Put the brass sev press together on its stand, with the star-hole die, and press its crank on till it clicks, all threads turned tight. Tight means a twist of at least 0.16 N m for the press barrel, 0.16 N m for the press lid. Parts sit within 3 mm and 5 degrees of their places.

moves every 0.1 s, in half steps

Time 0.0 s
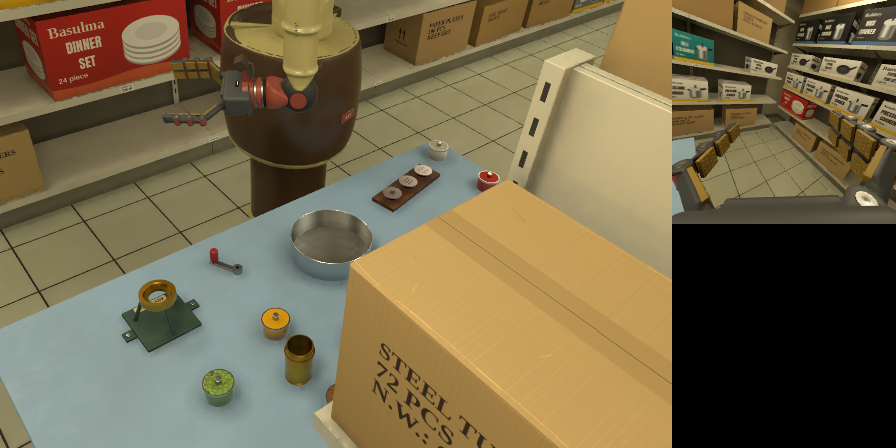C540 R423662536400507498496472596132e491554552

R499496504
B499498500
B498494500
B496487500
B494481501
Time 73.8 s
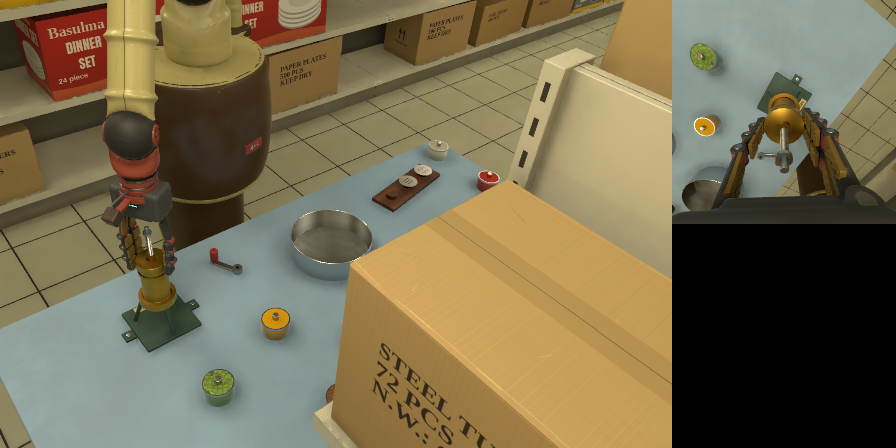C540 R429705454500600500405500532058e428550514

R499498504500582500500
R499498504500602500500
R499498504500610500500
R499496504500612500500
R499496504500612500500
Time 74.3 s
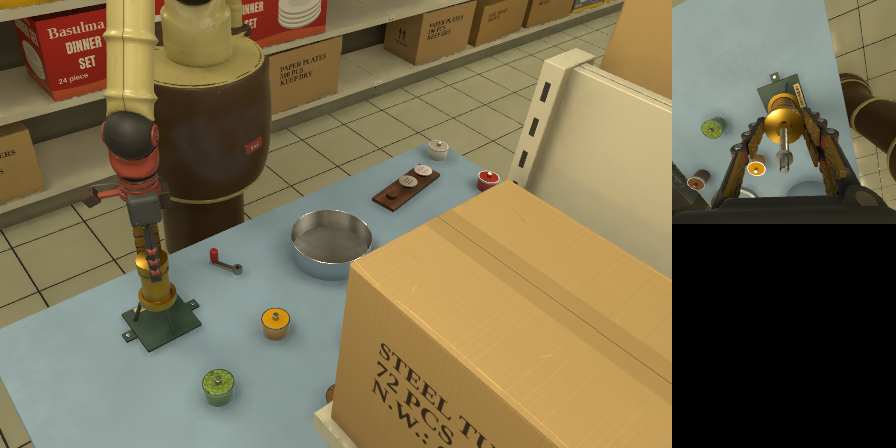C540 R429705454500600500461500592058e428550514

R499496504500612500500
R499496504500612500500
R499496504500614500500
R499496504500614500500
R499496504500612500500
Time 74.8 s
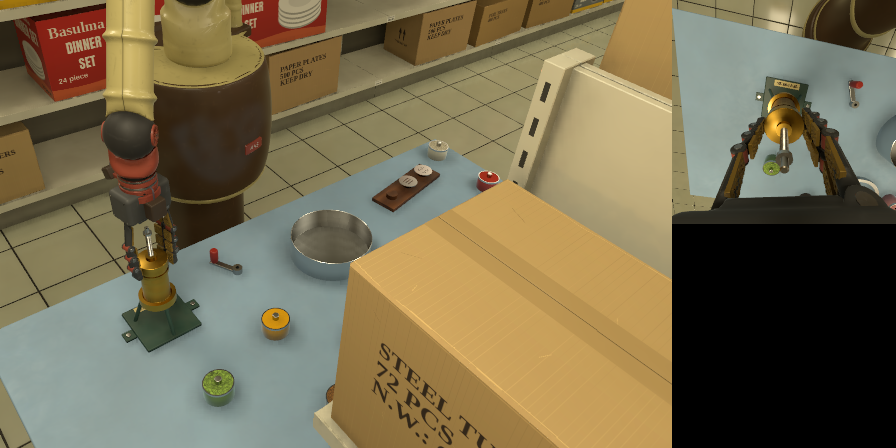C540 R429705454500600500567500575058e428550514

R499496504500612500500
R499496504500612500500
R499496504500612500500
R499496504500612500500
R499496504500612500500
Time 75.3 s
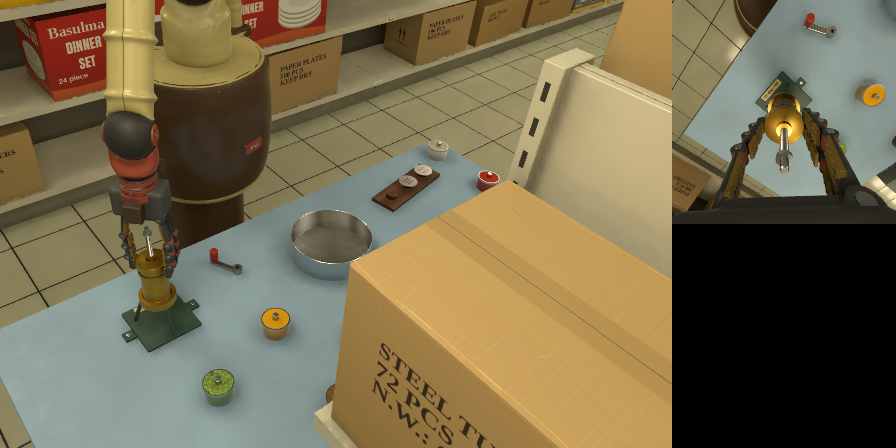C540 R429705454500600500598500482058e428550515

R499496504502612501500
R499496504502614501500
R499496504500614500500
R499496504499612502500
R499496504500612500500
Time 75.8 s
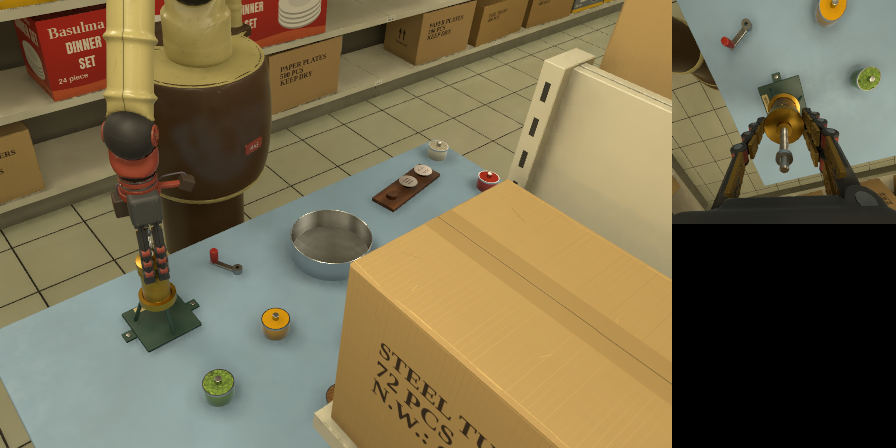C540 R429705454500600500535500406058e428550515

R499496504500612500500
R499496504500612500500
R499496504502612501500
R499496504502612501500
R499496504500612500500
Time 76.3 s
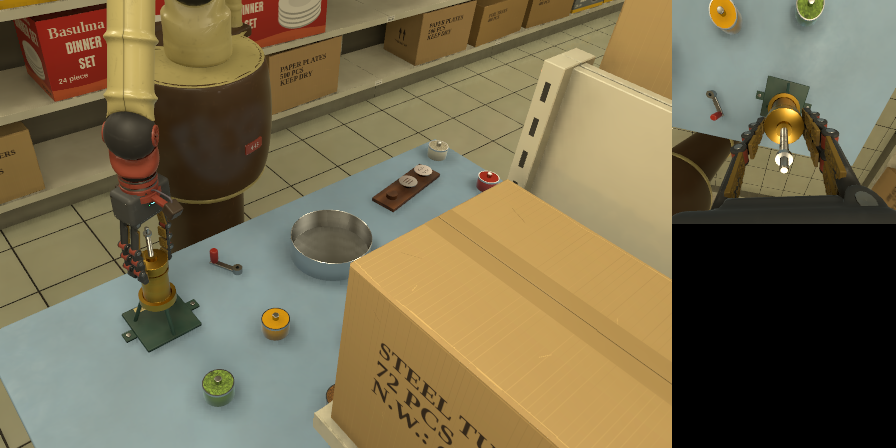C540 R429706454500600500438500421058e428550515

R499496502500610500500
R499496502500604500510
R499496502500578500500
R499496502500548500500
R499496502500516500500
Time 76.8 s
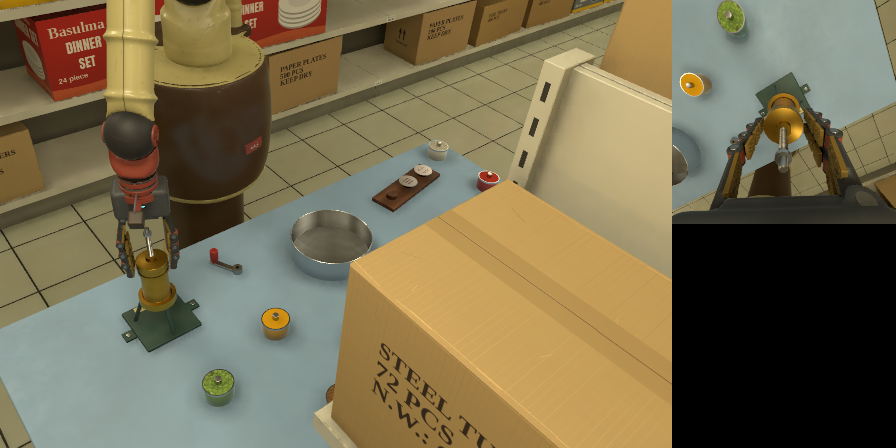C540 R428706455500600500402500479068e428550515

R499496502500488500500
R501496503500450500500
R501496503500420500500
R499496504500400500500
R499496504500390500500
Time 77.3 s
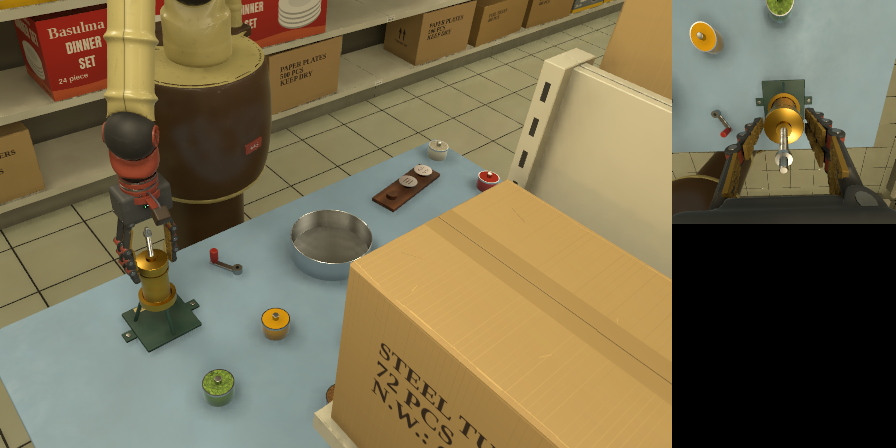C540 R428706454500600500432500427068e428550514

R499496504500388500500
R499496502500386500500
R499496502500386500500
R499496502500386500500
R499496504500388500500
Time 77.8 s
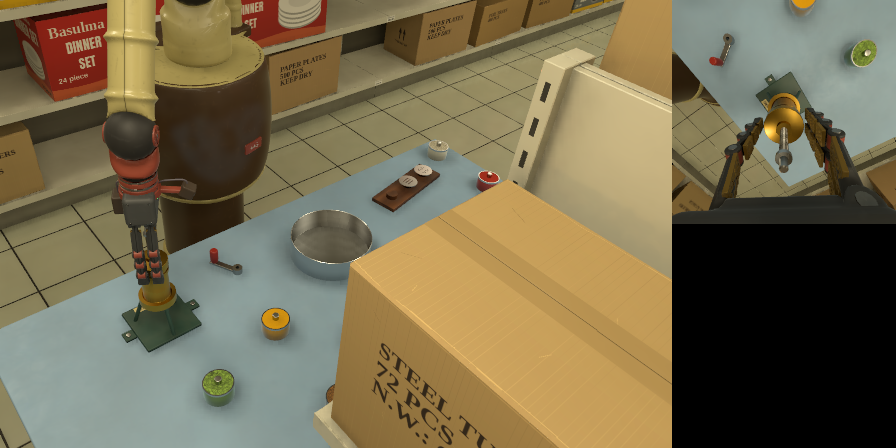C540 R429706454500600500529500404068e428550515

R499496504500388500500
R499496504501388498500
R501496503501386498500
R499498502500386500500
R499498502500386500500
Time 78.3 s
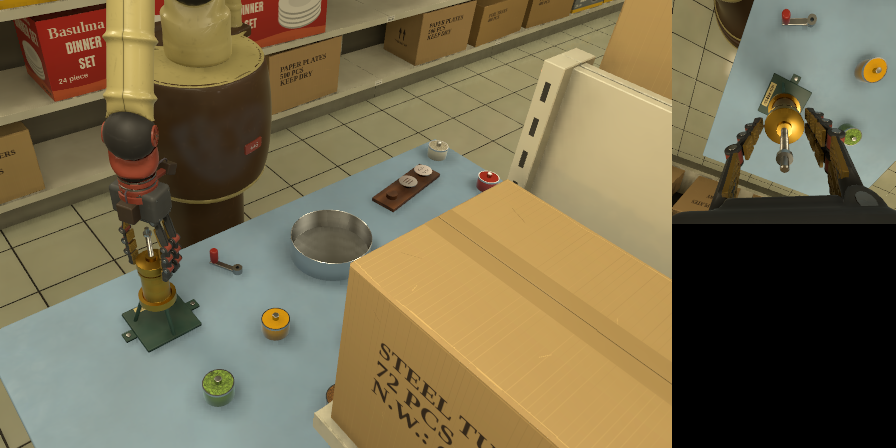C540 R428706454500600500597500475068e428550515

R499496502500388500500
R499496502498388499500
R500496504498386499500
R500496504500386500500
R499496502500388500500
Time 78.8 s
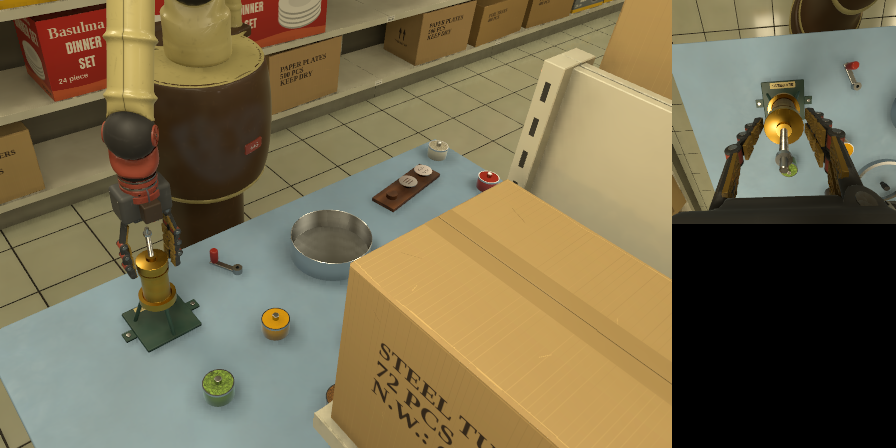C540 R429705455500600500571500571068e428550515

R499498502500388500500
R499498504500386500500
R499496504498386499500
R499496502498388499500
R501496503500388500500
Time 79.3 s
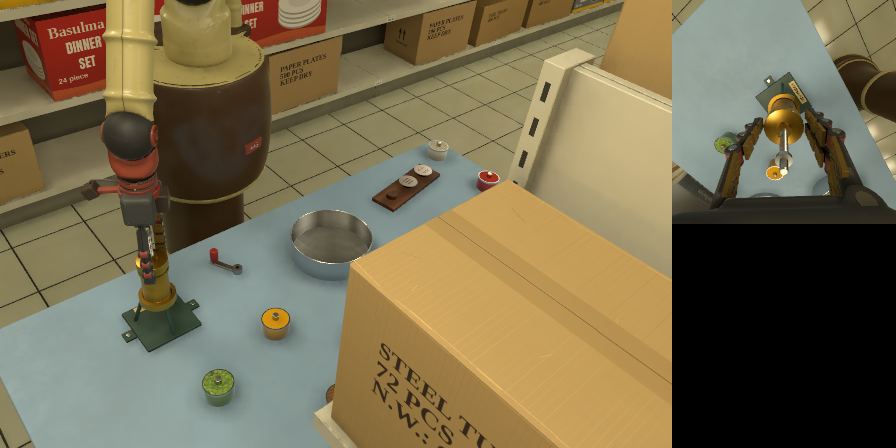C540 R428706454500600500486500599068e428550515

R500496504500386500500
R499496502500386500500
R499496504500390500500
R499496502500396500485
R500496504498422499500
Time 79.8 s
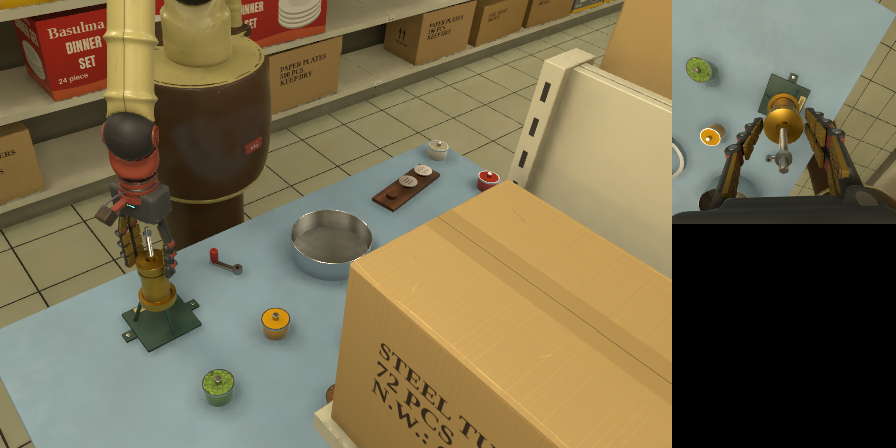C540 R428706454500600500406500534068e428551515

R501496503498452499500
R499496504500478500500
hold
R499498502500498500500
hold
